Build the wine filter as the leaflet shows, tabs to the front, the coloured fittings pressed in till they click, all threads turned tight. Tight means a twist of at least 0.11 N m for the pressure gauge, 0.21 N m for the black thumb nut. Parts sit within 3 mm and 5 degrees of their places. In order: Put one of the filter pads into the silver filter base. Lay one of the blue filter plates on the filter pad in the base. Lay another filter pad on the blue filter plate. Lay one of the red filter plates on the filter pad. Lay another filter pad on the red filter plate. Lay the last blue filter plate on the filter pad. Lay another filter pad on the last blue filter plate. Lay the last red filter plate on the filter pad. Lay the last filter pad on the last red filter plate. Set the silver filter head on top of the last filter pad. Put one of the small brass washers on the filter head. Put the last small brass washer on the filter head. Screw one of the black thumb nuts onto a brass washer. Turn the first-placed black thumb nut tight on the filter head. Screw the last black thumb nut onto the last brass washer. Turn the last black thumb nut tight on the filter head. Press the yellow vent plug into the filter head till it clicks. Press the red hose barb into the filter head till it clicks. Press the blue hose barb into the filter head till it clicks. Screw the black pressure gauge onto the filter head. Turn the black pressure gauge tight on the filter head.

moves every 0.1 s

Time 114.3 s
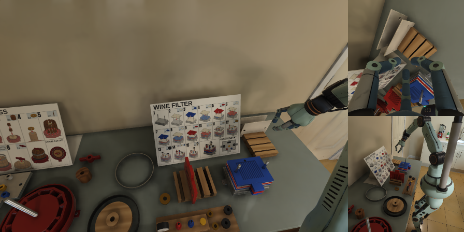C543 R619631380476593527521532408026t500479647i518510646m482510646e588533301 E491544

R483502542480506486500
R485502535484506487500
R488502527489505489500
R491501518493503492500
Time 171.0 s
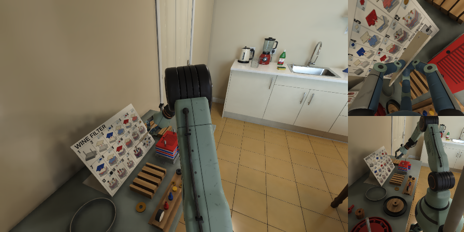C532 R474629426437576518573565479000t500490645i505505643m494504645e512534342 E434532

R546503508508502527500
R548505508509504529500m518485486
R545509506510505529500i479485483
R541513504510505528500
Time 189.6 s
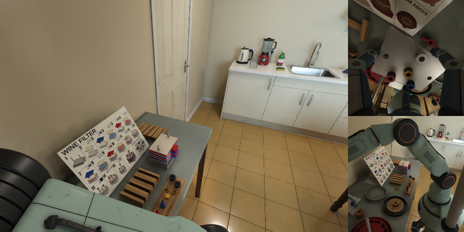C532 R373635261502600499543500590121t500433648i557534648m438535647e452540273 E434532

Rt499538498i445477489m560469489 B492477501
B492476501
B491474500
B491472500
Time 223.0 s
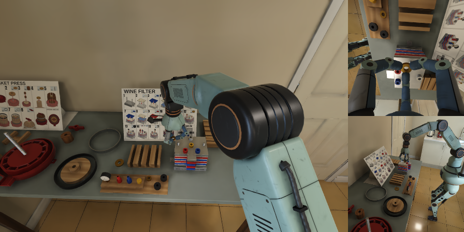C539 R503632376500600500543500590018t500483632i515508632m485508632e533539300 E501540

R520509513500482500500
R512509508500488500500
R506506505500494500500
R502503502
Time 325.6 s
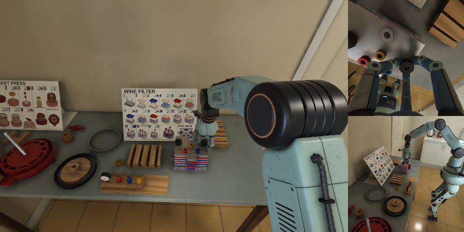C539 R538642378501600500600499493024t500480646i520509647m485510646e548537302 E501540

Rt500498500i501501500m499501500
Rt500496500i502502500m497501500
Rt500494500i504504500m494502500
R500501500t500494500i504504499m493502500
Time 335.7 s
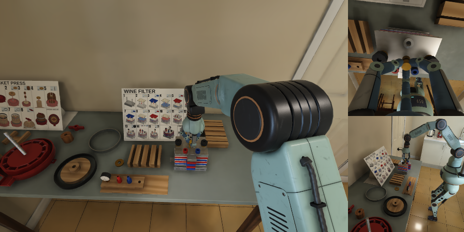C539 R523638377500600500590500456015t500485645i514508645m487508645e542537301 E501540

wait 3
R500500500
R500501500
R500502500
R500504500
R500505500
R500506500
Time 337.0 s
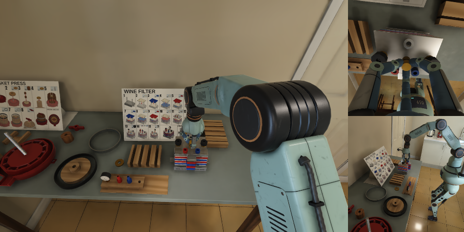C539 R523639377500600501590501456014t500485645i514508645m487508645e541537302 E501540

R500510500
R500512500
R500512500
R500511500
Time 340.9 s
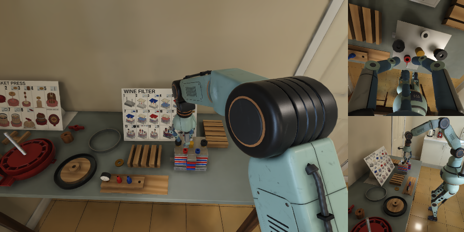C539 R511630371503600499595497470030t500477646i520511647m480512646e537533296 E501540

R445500475498480499500
R443507477498480500500
R442514479498479500500
R442520482499479501500
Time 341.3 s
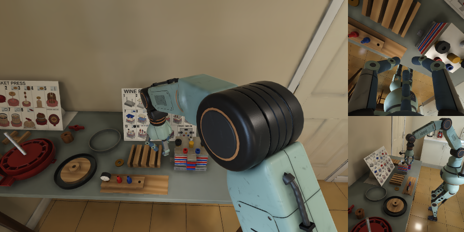C539 R487632361505600498600495501030t500477646i520511647m480512646e525535294 E501540

R442523484499479502500
R443525484499480502500
R444526484500480502500
R446525484500480503500
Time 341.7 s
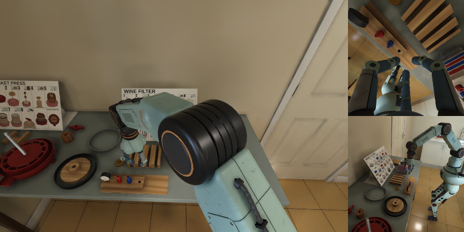C539 R462643353504600498595497531030t500477646i520511647m480512646e511544294 E501540

R450523486500482503500
R460518489501485503500
R470514491501489502500
R481509494501493502500
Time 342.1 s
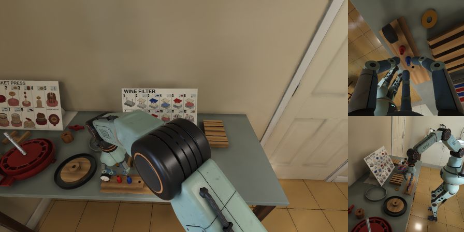C539 R444651348501600499585499552030t500477646i520511647m480512646e501553294 E501540

R490505497500496501500
hold
hold
hold
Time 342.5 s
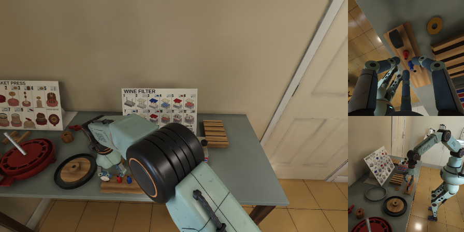C539 R441652347500600499583500556030t500477646i520511647m480512646e500555293 E501540

R500500500
hold
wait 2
R500504500
R500508500
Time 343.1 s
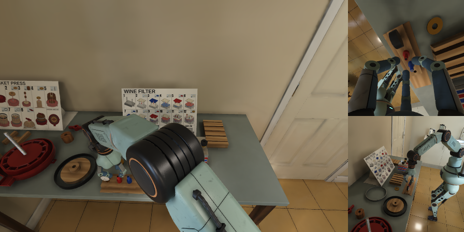C539 R441654347500600499583500555030t500477646i520511647m480512646e499555293 E501540

R500514500501500500500
R500518500
R500518499
R500515500
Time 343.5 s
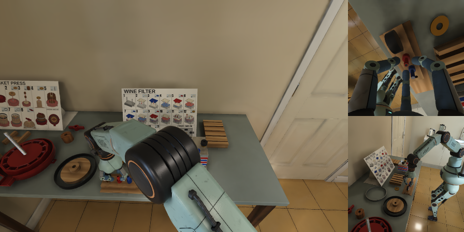C539 R441661347500600500583500555030t500477646i520511647m480512646e498558294 E501540

R500513500
R500513500
R500513500
R500513500
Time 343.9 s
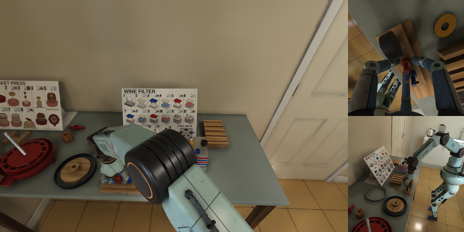C539 R441666347500600500583500555030t500477646i520511647m480512646e497561295 E501540

R500509500
R500505500
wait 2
Rt500504500i496498500m504498500
hold
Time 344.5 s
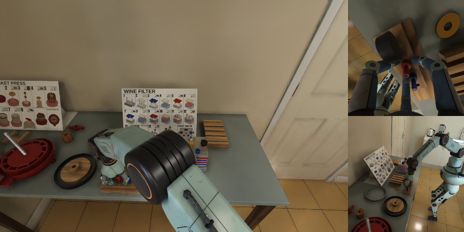C539 R441668347500600500583500555029t500478646i520511646m480511646e497562296 E501540

Rm504498500
Rt500504500i496498500m504498500
Ri496498500m504498500
Rt500504500i496498500m504498500
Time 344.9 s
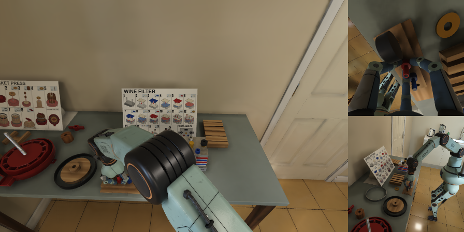C539 R441668347500600500583500555020t500482646i516509647m485509647e497562296 E501540

Rt500501500i498499499m502498499
Rt500506497i492495495m508495495
Rt500510495i486492492m514492492
Rt500512494i484491491m516491491
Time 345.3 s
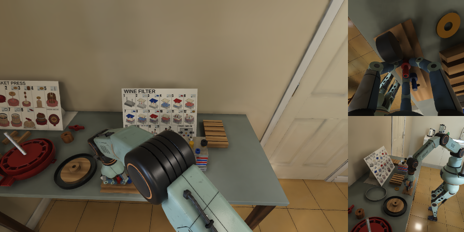C539 R441668347500600500583500555017t500484646i514508646m486508646e497562296 E501540

hold
Ri485492492
Rm515492492
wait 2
R500497500
R500494500
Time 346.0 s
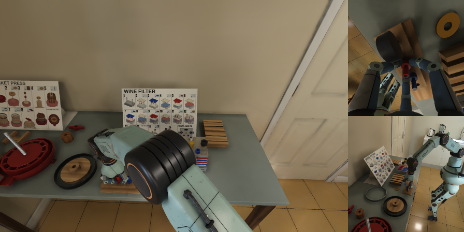C539 R441668347500600500583500555016t500484646i514508646m486508646e497562296 E501540

R500488500
R500483500
R500481500
R501480501
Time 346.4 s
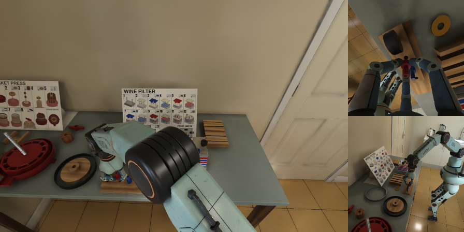C539 R441660347500600500583500555016t500484646i514508646m486508646e498559295 E501540

R503476503
R507471505499501501500
R517464508
R529460511
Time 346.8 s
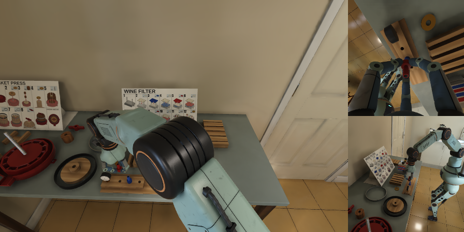C539 R446646350499600500584501555016t500484646i514508646m486508646e503551293 E501540

R542463514499501499500
R551469515
R556476516500502499500
R558481515500502499500
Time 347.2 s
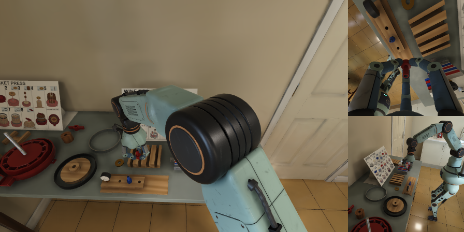C539 R469634357500600500585501553016t500484646i514508646m486508646e516539293 E501540

R560485515500502500500
R560488516500503500500
R561492516500503499500
R560496516500503499500
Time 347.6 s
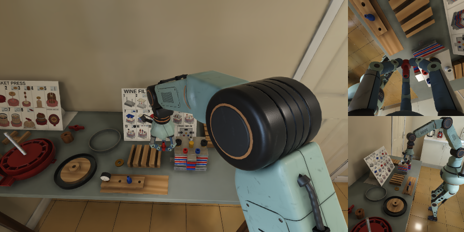C539 R495629364499600500587501549016t500484646i514508646m486508646e530532292 E501540

R554500515
R546504513500502499500
R535506511
R524506507500501500500
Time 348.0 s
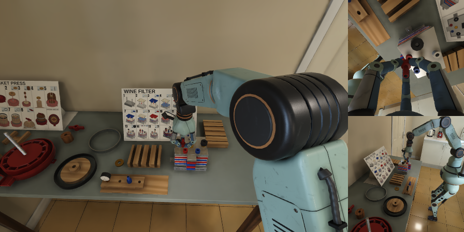C539 R514631369499600500588501547016t500484646i514508646m486508646e538531294 E501540

R512504504
hold
R500500500
R500500500
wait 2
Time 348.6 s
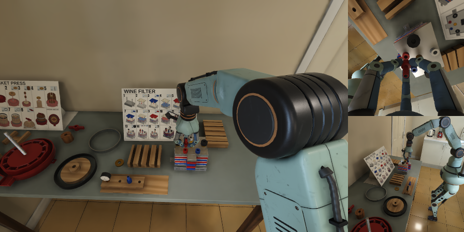C539 R516632370499600500588501547016t500484646i514508646m486508646e540531295 E501540

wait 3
R500501500t500519489i477487484m523487484
R500503500t500528482i467481472m533481472
R500505499t500528482i466481472
R500505499m533481472
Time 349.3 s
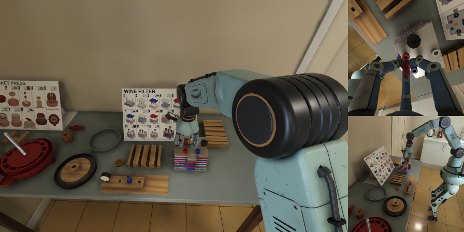C539 R516633369499600500588501547015t500485645i514508645m487508645e540531295 E501540

R499505500
R500506500500500499500
R500506499
R500505499
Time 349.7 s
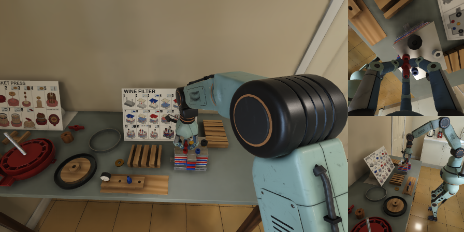C539 R516635369500600500588500547015t500485645i513508645m487508645e539532295 E501540

R500505500
R500506500
R500506500
R500505500
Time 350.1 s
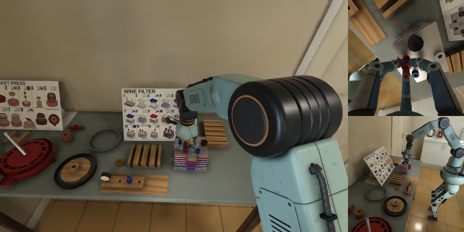C539 R516638369500600500588500547015t500485645i513508645m487508645e539533296 E501540

R500505500
R500505500
R500504500
hold
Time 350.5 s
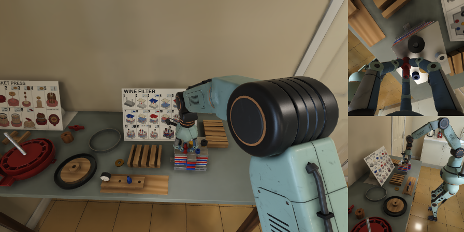C539 R515640369500600500588500547015t500485645i513508645m487508645e539534297 E501540

R500501500
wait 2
R500502500
R500503500
R500504500
R500506500
R500507500500500500500
R500508500
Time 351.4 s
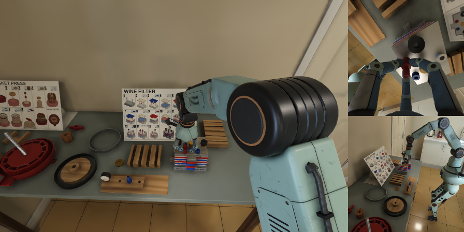C539 R515640369500600501588500547015t500485645i513508645m487508645e539534297 E501540

R500510500
R500511501
R500512501
R500513500
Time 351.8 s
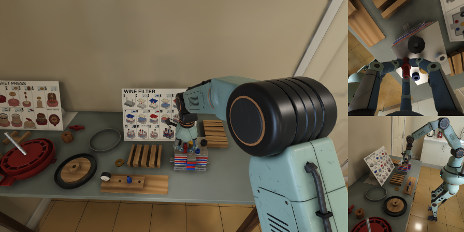C539 R515640370500600501588500547014t500486645i513508645m487508645e538534298 E501540

R500515500
R500515500
R500516500
R499501502500500500500
R500501501499500500500
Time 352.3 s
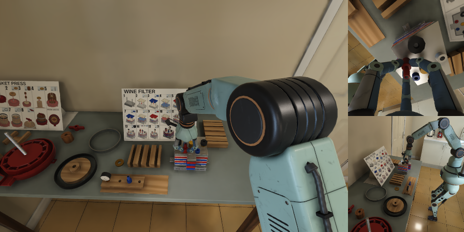C539 R515640370500600501588500547015t500486644i513508645m487508645e538534297 E501540

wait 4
R500501500
R501500500
hold
R500500500
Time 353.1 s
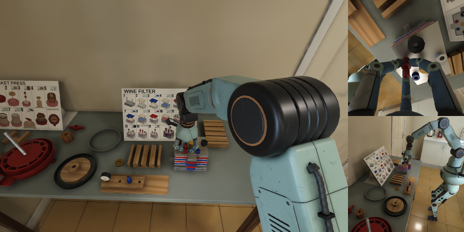C539 R516640369500600500588500547015t500485645i513508645m487508645e539533297 E501540

hold
hold
Rt500514492i481489488m519489488
Rt500501500i499500500m501500500
Rt500498500i502501500m498501500
Rt500496500i503502500m497502500
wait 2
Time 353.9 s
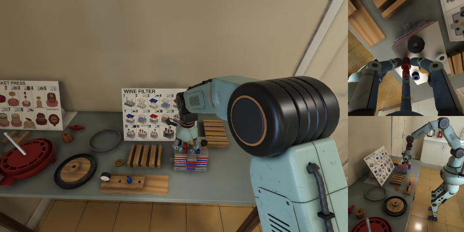C539 R516640369500600500588500547023t500481645i517510645m483510645e539533297 E501540

Ri502501500m498501500
Rt500498501i502501501m498501501
Rt500497501i503501501m498501501
Rt500497501i502501501m498501501
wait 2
R500496499
R500491499
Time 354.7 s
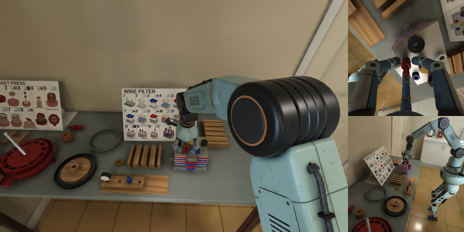C539 R516639369500600500588500547029t500477646i520511647m481511646e539533297 E501540

R500484500
R500479501m499500500
R498478499
R494480498500499499500
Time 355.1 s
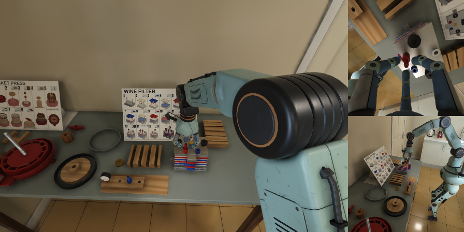C539 R515631369500600501588500547030t500477646i520511647m480511647e539530294 E501540

R485484495499496498500
R475489491499493498500
R462498486498491498500
R453507483497489499500
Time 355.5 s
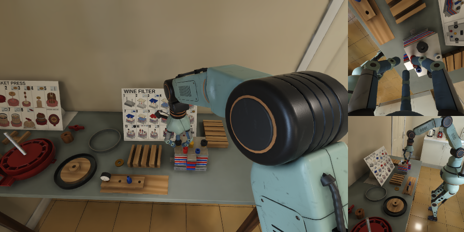C539 R505626365503600499584498555030t500477646i520511647m480511647e535530292 E501540

R447517482498488500500
R445524482499488500500
R445528482499487501500
R447529483499488502500
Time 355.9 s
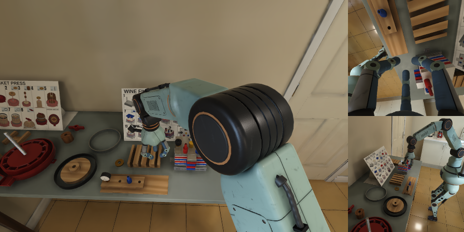C539 R481636357504600497571499570030t500477646i520511647m480511647e523536293 E501540

R449529483500488502500
R450528483501488502500
R456526484502490502500
R465521487502492502500
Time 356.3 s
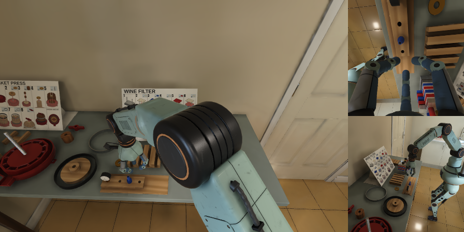C539 R460648350502600499559500581030t500477646i520511647m480511647e510544293 E501540

R475514490501494502500
R484509494
R493504497500499501500
R498501499
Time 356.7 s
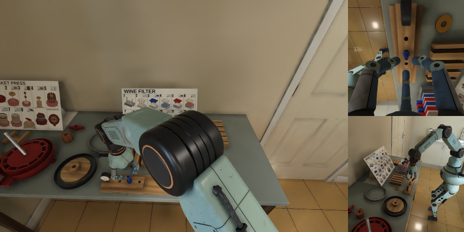C539 R452653347501600500554500584030t500477646i520511647m480511647e506548293 E501540

hold
hold
hold
R501503500
R501508500
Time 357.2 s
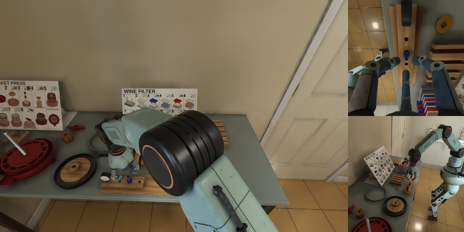C539 R452653347500600500554500584030t500477646i520511647m480511647e506548293 E501540

R501514501
R501519501
R501518500500499501500
R500515500
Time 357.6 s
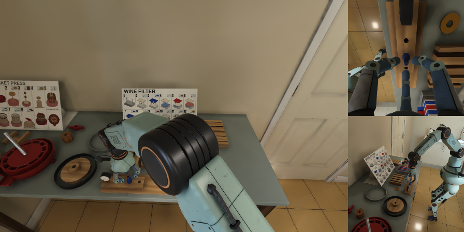C539 R452660347500600500553500585030t500477646i520511647m480511647e505551294 E501540

R500514500
R500513500
R500513500
R500513500
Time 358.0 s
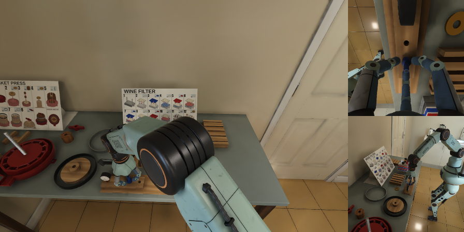C539 R452666347500600500553501585030t500477646i520511647m480511647e503554296 E501540

R500509501
R500504501
hold
Ri501501500
Rt500504500i496498500m504498500
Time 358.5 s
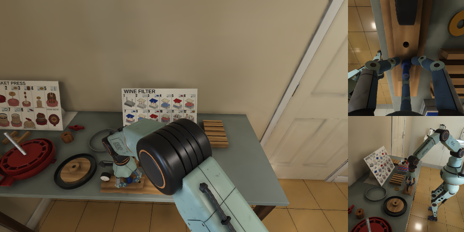C539 R452668347499600500553500585030t500477646i520511646m480511646e503555297 E501540

hold
Rt500504500
Rt500504500i495498500m504498500
Rt500504500i496498500m504498500
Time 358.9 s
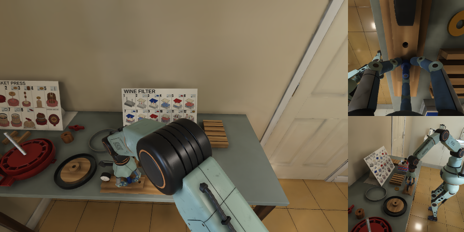C539 R452668347499600500553500585022t500482646i517510647m484509646e503555296 E501540

Rt500502500i495497500m504498500
R500502499500500499500t500499500i494497500m499500500
Ri494497499m499500499
Ri493497499
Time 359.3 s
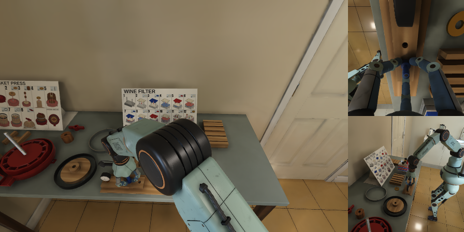C539 R452668347500600501553500585020t500481647i515508648m483509647e503555296 E501540

Rt500501500i497499499m502500500
Rt500506498i492496496m508496497
Rt500511495i487492492m514492493
R501502499t500514493i483490489m518490490
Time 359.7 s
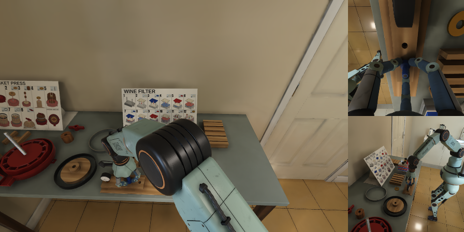C539 R452668347500600501553500585017t500483646i513507647m485508646e503555296 E501540

Rm517491491
Ri484491491
hold
Rm516490491
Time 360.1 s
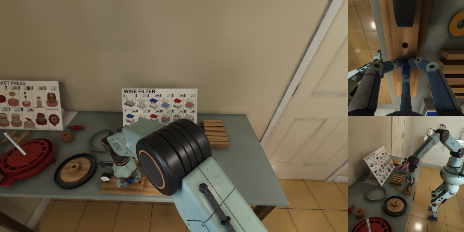C539 R452668347500600500553500585016t500483646i512507646m485508646e503555296 E501540

hold
R500498500
R500494500
R500488500t500510495i487492493m514492493
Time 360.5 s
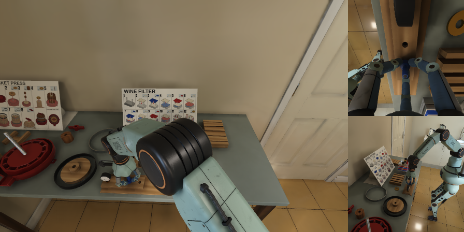C539 R452667347500600500553500585016t500483646i512507646m485508646e503554296 E501540

R500483500t500509496i490493494m511493494
R502482500
R506484500500501500500
R514483502500503500500
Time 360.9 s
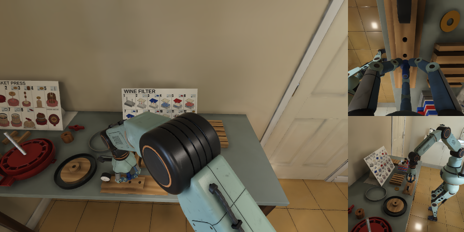C539 R454659347500600500554500584016t500483646i513507646m485508646e505550294 E501540

R523482503499504500500
R534477504499505500500
R544472505499507499500
R549468505500508499500
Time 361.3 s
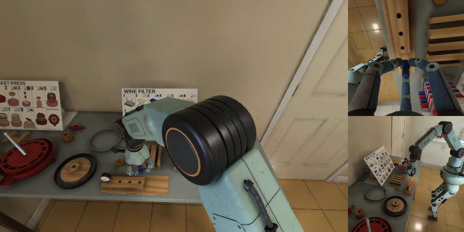C539 R470648349500600500562500579016t500483646i513507646m485508646e515540293 E501540

R552466506500509500500t500510495i488492493m513491493
R553466506500509500500t500512495i486491493m514490492
R554465506499509499500t500513494i485491491m516490491
R554466505499509499500
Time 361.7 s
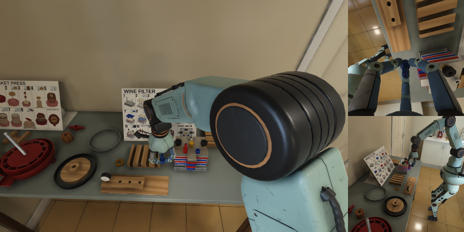C539 R493633352499600500572501570016t500483646i512507647m485508646e530528287 E501540

R553468506500509499500
R556472509500510499500
R557479513500510499500
R553493521500511499500
